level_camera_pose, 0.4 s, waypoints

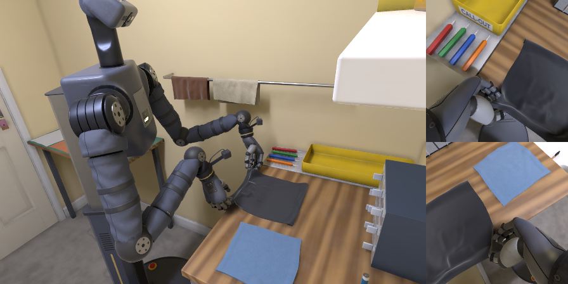R 13 599 761, 39 70 60, 15 60 -79, 28, tips 15 25 124, 21 68 125, 4 68 125, -12 69 122, -28 71 109. L 121 599 945, -34 70 -62, -77 -59 -24, 28, tips 15 -25 125, 21 -68 125, 4 -68 125, -13 -69 122, -28 -70 109. Base. Camera 768, -4 44 90, 100 8 0
R503650440539570560515560421028t500500500i500500500m500500500r500500500l500500500 L530650486466570438423441476028t500500500i500500500m500500500r500500500l500500500 B500500500

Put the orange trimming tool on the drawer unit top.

R498649432539570560515560421028i500501500m500501500r500501500 L535649495466570438423441476030i500499500m500499500r500499500l500499500
